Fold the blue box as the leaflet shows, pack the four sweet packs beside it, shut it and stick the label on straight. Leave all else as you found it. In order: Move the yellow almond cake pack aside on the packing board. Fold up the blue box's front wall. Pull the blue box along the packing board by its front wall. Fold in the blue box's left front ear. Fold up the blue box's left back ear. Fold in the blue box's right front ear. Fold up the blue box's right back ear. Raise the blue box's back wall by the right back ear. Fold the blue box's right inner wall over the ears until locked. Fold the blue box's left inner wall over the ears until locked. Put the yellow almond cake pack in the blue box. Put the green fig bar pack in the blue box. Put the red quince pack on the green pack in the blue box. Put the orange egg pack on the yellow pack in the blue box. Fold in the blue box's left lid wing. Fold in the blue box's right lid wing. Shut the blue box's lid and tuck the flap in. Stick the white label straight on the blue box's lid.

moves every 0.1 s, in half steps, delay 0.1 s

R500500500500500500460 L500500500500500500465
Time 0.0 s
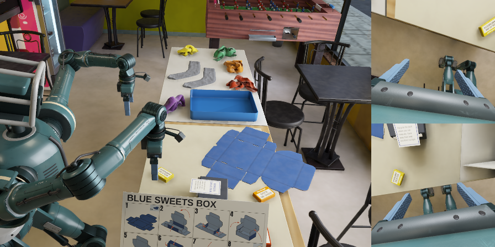C532 R478685469500600500502500400110e438642407 L441686573501600500502500400110e373643603

R497476477511498497460
R489440443528494491460
R484412415540492486460
R482404407544490484460
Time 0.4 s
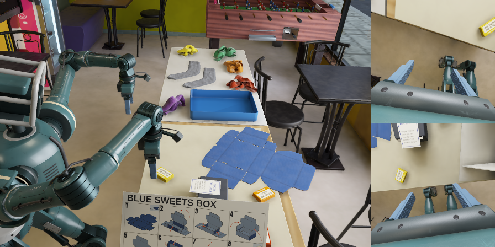C532 R477677462504599513505512401087e436641398 L441686574500600500502500400085e373643603

R481406408544490484460
R480410406543490485460e434526393
R477416399543490485460e433532404
R475422394543490485460e432540413
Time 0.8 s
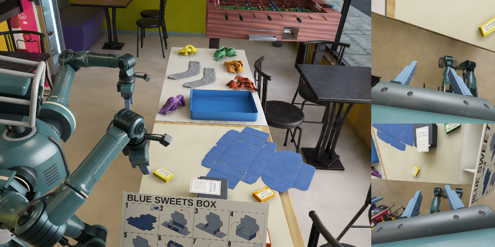C532 R472656439514587547516545412046e420647368 L441686573501600500502500400075e373643603

R473430390542490487460e433546423
R472438387542490487463e438550435
R470442386542492487500e441548446
R470444384542492487500e442540456
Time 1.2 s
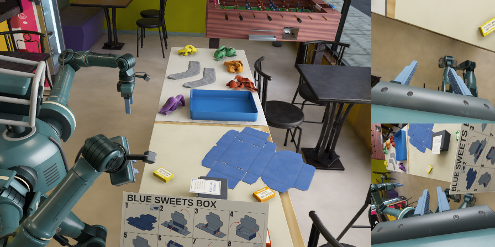C532 R466644419518570569526564428015e409654357 L441686573501600500502500400075e373643603

R468442383540490486500
R468438383541490484500
R469440381540492486500
R469442381542492487500
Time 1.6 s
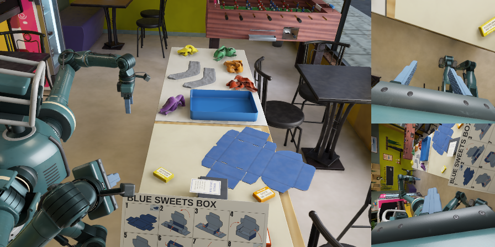C532 R459632395520544588538579452000e399662349 L441686573501600500502500400075e373643603

R476456413531492490500
R489480459
R499496495503498499500
R502500504
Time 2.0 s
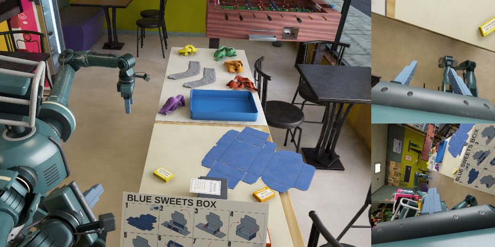C532 R455624380518527595545583468000e397663348 L441686573501600500502500400075e373643603

hold
L500500500
L500504504498500499500
L497508510496502500500
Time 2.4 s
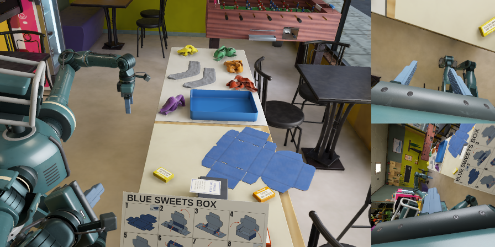C532 R455625380518527595545584468000e397663348 L441686574501600499502499400075e372643603

L497514514494504499500e489522512
L495520518492504498500e485530514
L494528519489506496500e484540516
L494536519486510497500e484554521
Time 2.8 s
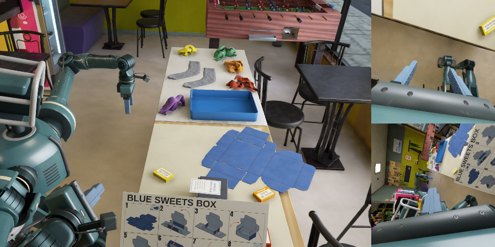C532 R455625380518527595545584468000e397663348 L440690577502600493499493400075e370650606

L498544515483514497500e487564523
L501552507481518496500e495572520
L505558496480522495500e501580519
L512562484481528494500e512586516
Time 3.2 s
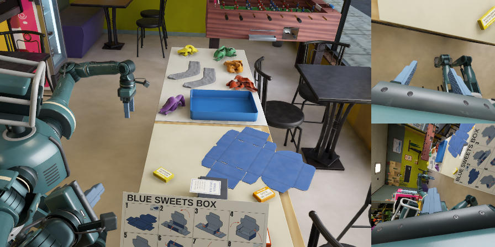C532 R455625380518527595545584468000e398664348 L440701579503598480486480403075e368665610

L520564470481532494500e525586512
Re502500501 L527564456481534494500e541588505
L535560442481534494500e554586498
Re494496499 L545552429483532493500e570580489
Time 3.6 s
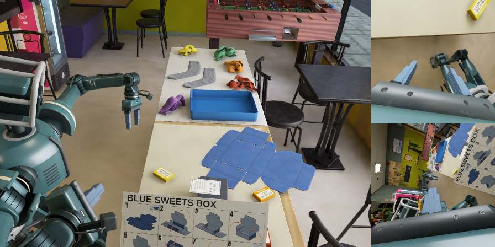C532 R455625380518527595544584468000e398664348 L445714570501594465462468413075e376683611

L552548421486528497500e583570480
L557538415491522500500e592556472
L559530412496518502500e599538464
L561522408501514503500e603522457
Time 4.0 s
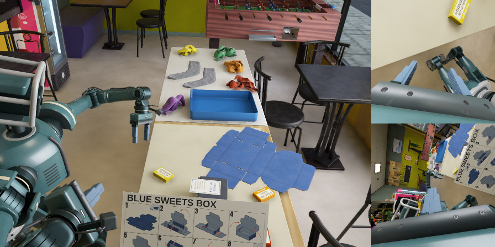C532 R455624380518527595545584468000e397663348 L455721555496591459449463423075e390693608

L560514410508512502500e600506453
L556508414513510501500e600492446
L551502419517510498500e592480444
L545498425520508497500e583468444
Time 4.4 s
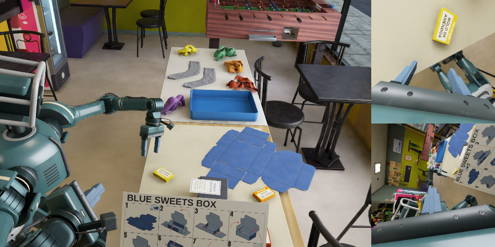C532 R455625380518527595545584468000e397663348 L467724536491594466443467425075e411695598

L542492434524506495500e574460443
L537490443525506493500e564456444
L532488452526506492500e552454449
L529488461524504491500e544458451
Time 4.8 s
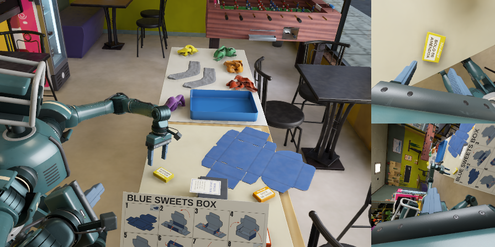C532 R455625380518527595545584468000e397663348 L475723523492598483438482424075e427688586

L524486470519502490500e531464462
L519488479516502493500e525470468
L515490486513502494500e517474475
L510494490509500496500e512484484
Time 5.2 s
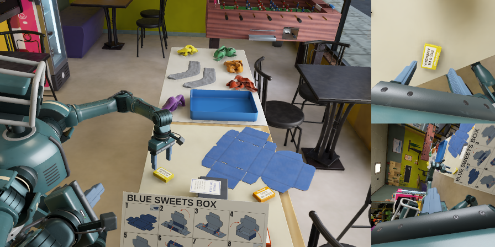C532 R455625380518527595545584468000e397663348 L480720517498600497435496424075e434680577

Le505492491
L501500498501500498500
hold
hold
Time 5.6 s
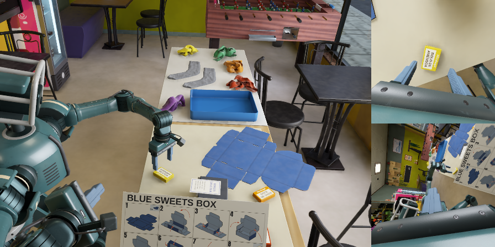C532 R455625380518527595544584468000e396663348 L481720516500600500435500424075e436678575

hold
L498536508
L498570512500500500497
L498584512
L500570504500500500497
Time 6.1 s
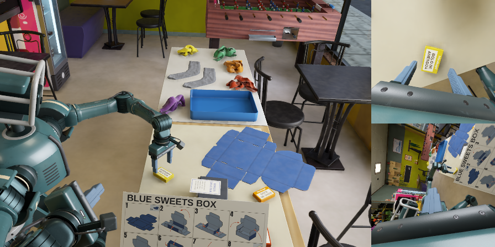C532 R455625380518527595545584468000e396663348 L481726517500600500435500424074e435681576

L500542500500500500497
L500514500500500500497
L500500500500500500497
L500500500500500500497
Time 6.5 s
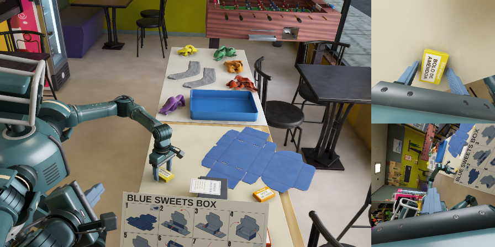C532 R455625380518527595545584468000e396663348 L481736518500600500435500424068e434686577

L500500500500500500497
L500500500500500500497
L500500500500500500497
L500500500500500500497
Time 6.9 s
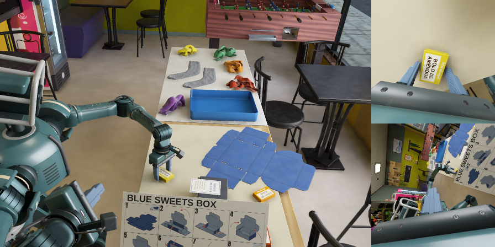C532 R455625380518527595545584468000e396663348 L481736518500600500435500424060e434686577

L500500500500500500497
L498500499500500500497
L500500500500500500497
L500500500500500500497
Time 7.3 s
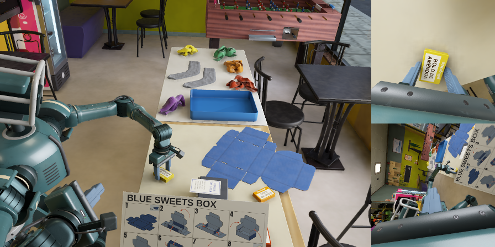C532 R455625380518527595545584468000e396663348 L481736518500600500435500424054e434686577

L500500500500500500497
L500500500500500500497
L500500500500500500497
L500500500500500500497
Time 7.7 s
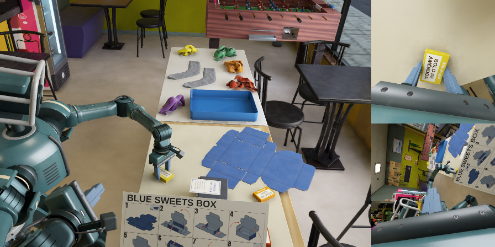C532 R455625380518527595545584468000e396663348 L481736518500600500435500424049e434686577

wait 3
L498462483
L495430460
L491438426e532464452
Re500500500 L488476399
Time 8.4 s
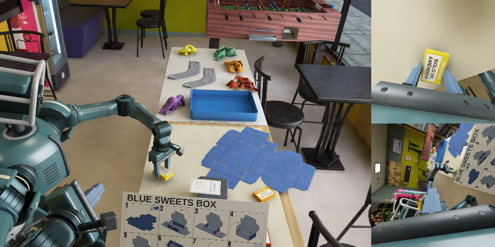C532 R455625380518527595545584468000e397663348 L480727512500600500435500424049e437681572

L487496385
L487498382
L485504381
L486504386
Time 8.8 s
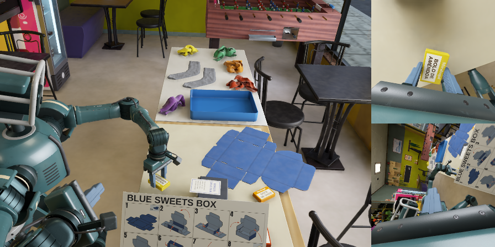C532 R455625380518527595545584468000e396663348 L477726489500600500435500424049e445679553

L490518409
L493534439
L496546470
R503502506497502501500 L499546490500500500516
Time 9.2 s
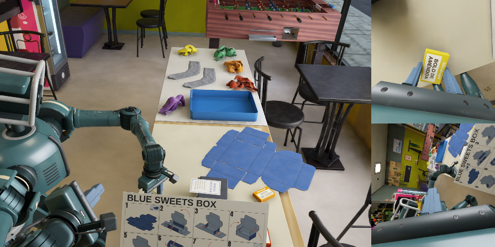C532 R455625380518527595544584468000e396663348 L475731472500600500435500424049e447683541

R518518540492508502500 L500530500
R537536576485516505500 L500504500
R545546595483518506500 L500458500
R546546597480520507500 L501420505498502499500
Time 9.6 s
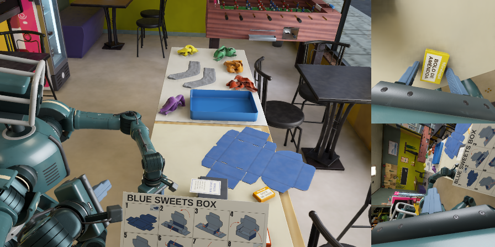C532 R459628388523532592541582461000e396664347 L475735471500600501435500424065e446684541

R546546597480520507500 L508406523498514499500
R548544598481520505500 L513416546500528500500
R549546597481520505500e524480514 L521440572501544503500
R547546596481520505500 L526462591501556503497
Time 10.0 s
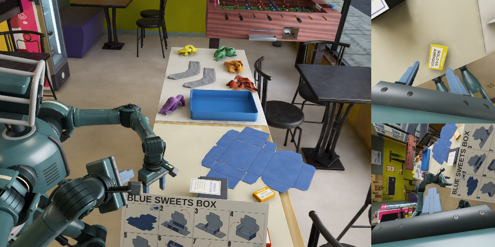C532 R470639410534547581529577443000e400662349 L477717478500600500426500433065e446675547

R547544596481520505500 L530476600499560502500e483484571
R548546594481520505500 L529480599500562500500
R550548593481520505500 L530480600500562500497
R552550590483518506500 L529480599500562500500e475476560
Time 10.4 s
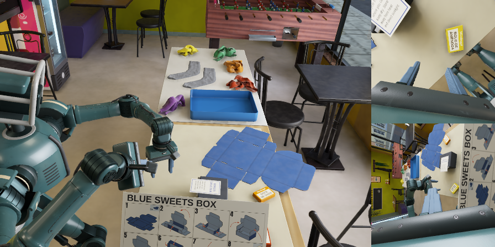C532 R480648430542560568517569429000e410656356 L483712498499600500405499470059e442673561

R554550586483516506500 L530480600500562500497e473470556
R555550585484516504500 L530480600500562500500
R558550584485516503500 L530480600501562503497
R559552582486516504500e558468577 L528480592500558500500
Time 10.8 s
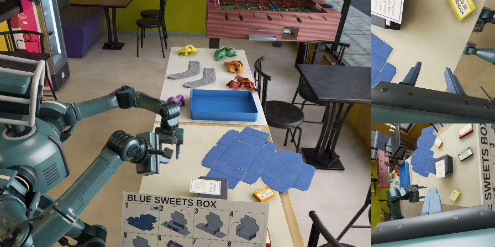C532 R492659448547569555506560420000e422650368 L489708519499600500401499513053e437669571

R559552582485516505500 L517488558500538500497
R559552582484516504500 L505496524
R559554582484516504500 L499500502502504501497
R556550576486516504500
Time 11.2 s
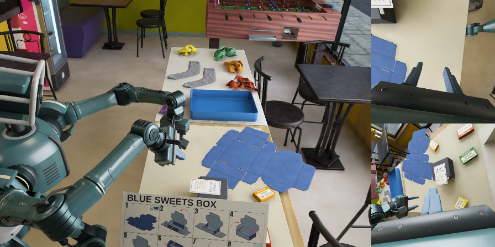C532 R504670465550576541494550414000e434645388 L492705529498600500406498535047e436669574

R536530550492510502500 L501500498500500500497
hold
L499500497500500500497
R499500497
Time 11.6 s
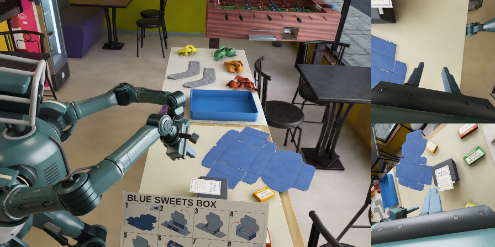C532 R511675473551579534488545412000e438645396 L492705529498600500407498536041e436669573

L500500500500500500497
hold
L500500500500500500497 B501502499
B501506499
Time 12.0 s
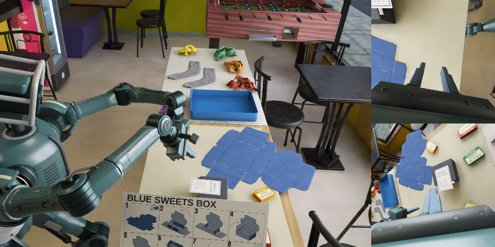C532 R511675473551579534488546412000e438645396 L492705529498600501407498536038e436669573

L501500503500500500497 B502510498
L501500503 B503513497
L500500500500500500497 B505517495
B505521494
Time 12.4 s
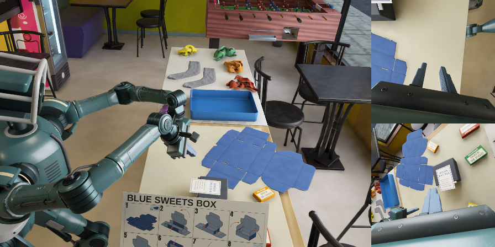C532 R511675476551579534488546412000e438645399 L493705532498600501407498536032e437669576

L500502500500500500497 B506524493
L499500502 B507527493
L500500500500500500497 B508530492
B508532492
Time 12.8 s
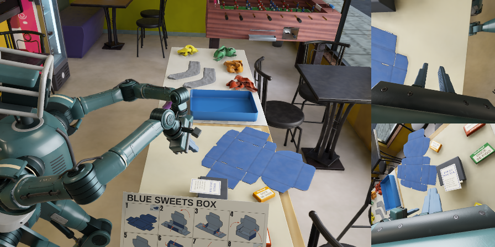C532 R513675482552579533486546412000e439645407 L497705539498600501408498538026e441669584

L501500503500500500497 B509534491
L500500500 B509536490
L500500500500500500497 B510538489
R500500500 L500500500 B510539490
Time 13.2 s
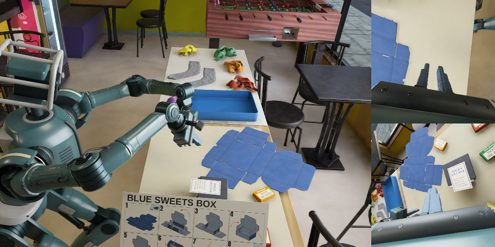C532 R518675494552579532484546413000e441645423 L503705551498600501409498541017e449669600

L500500500500500500497 B510540490
B510541489
L500500500500500500497 B510541489
B511540489
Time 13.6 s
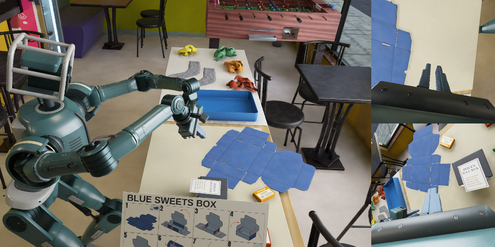C532 R521675504553579530481546413000e443645434 L508705562498600501410498543014e455669610

L500500500500500500497 B510539490
B510538490
L500500500500500500497 B509538490
L500500500 B509536490
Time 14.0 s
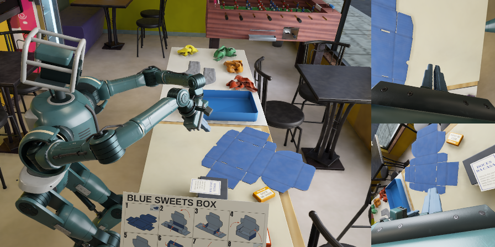C532 R526675516554579528479546414000e445645448 L514705573498600501411498546005e463669624

B509534491
B508531492
B507528492
B506525493
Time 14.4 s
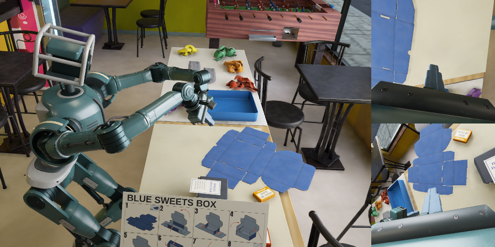C532 R531675527555579527476546414000e448645462 L521705585498600501413498548000e472669637

B506522494
B505519495
B504515496
B503511497
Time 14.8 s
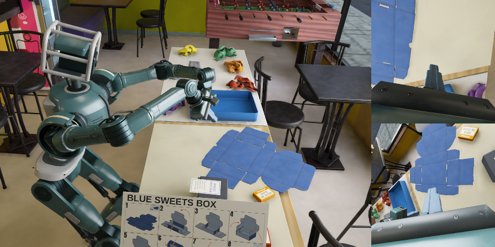C532 R534675533555579526475546415000e450645469 L525705591498600501413498550000e476669644

B502508498
hold
hold
hold
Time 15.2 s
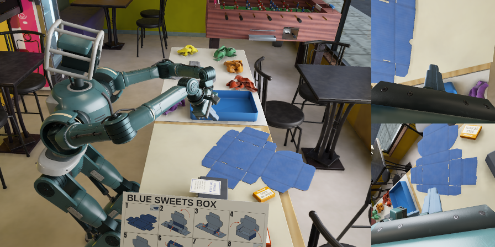C532 R535675535555579526474546415000e451645470 L526705593498600501414498550000e477669645

hold
hold
R522540506 L520530489
R547580511 L541562477
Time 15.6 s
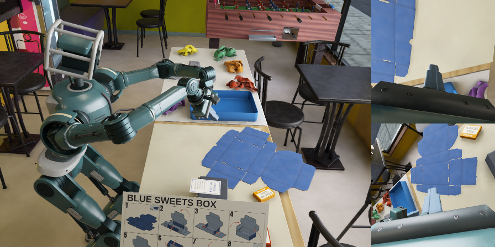C532 R535675534556579526474546415000e451646471 L526705592498600501414498550000e478669644

R561604514 L551582471500502500500
R559600513500502500500 L550580473
R554596515 L548576472
R557598514 L545572473
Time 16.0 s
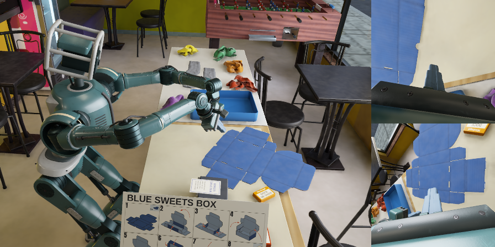C532 R547696537555579525473545415000e459657478 L536721587498600501414498551000e481677634

R558598515 L529546485
R557598514 L512516495
R557598514501502498500 L502500501
R555590513
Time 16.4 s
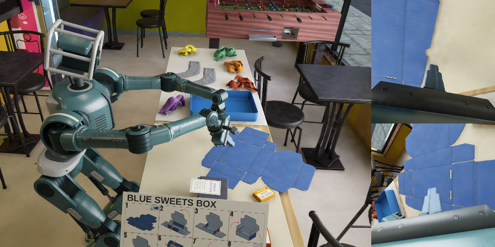C532 R559716540555580525473545415000e465671489 L541729584498600501414498551000e482679629

R534558508
hold
R503498499
hold
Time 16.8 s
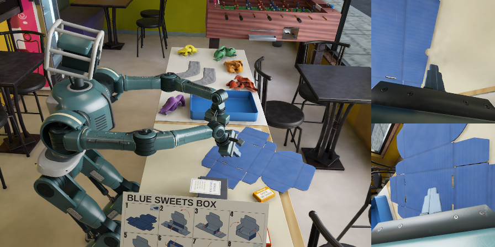C532 R564727541556579525473546415000e466677496 L541729584499600501414498551000e482679629

hold
R499530495 L502516501
R499558490 L504534500
R500562491 L506544501
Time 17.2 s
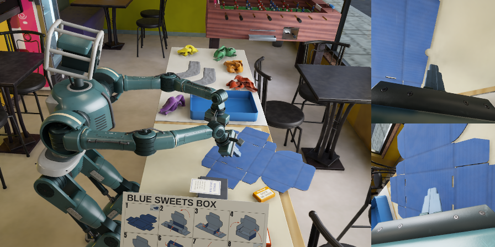C532 R564730540556579525473546415000e466680495 L541731584499600501414498551000e482681629

R502542497 L505540503
R500520500 L502524501
hold
hold
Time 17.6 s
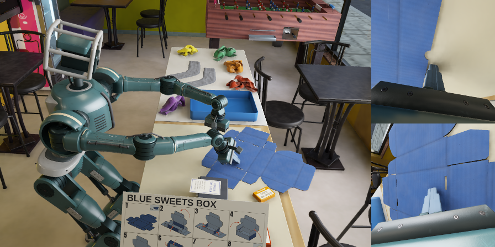C532 R564735539557578525473546415000e466682495 L542737584499600501414498551000e482683628

R500530500 L513506494
R500540500 L523502488
R500542500 L524488486
L520472489498500499500
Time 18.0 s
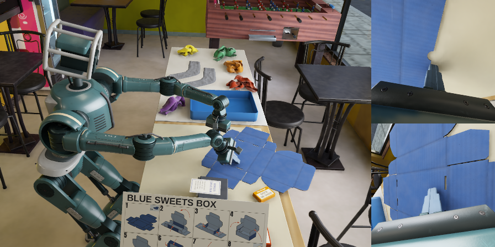C532 R565735539558577525474547416000e466682495 L544737584498600502414497551000e483683623

L523462483
L528460479494500494500
Re499518511 L539458472488502484500e500470491
L550460464482502471500
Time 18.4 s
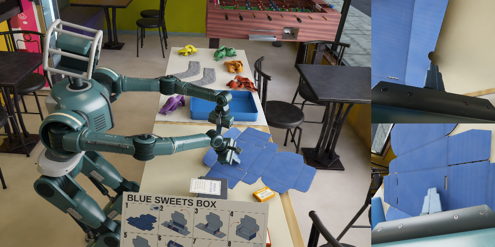C532 R565735539558577525474547416000e466682495 L546729583499600501414499550000e483680620

L560480458476500461500
L563502458472500456500
L559524460470502455500
L555528469474500457500
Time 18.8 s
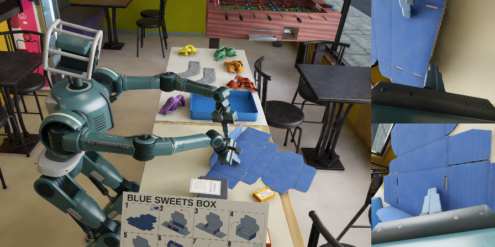C532 R565735539558577525474547416000e466683495 L557725575526596486418529549000e483678626

L548538472483500474500
L542544478
L529536486
L512518495
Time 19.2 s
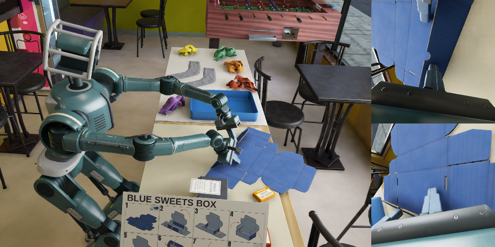C532 R565735539558577525474547416000e466683495 L565730570540588476424547545000e482684627

L507494499
L503470502
L490446510
L476442518e494466547
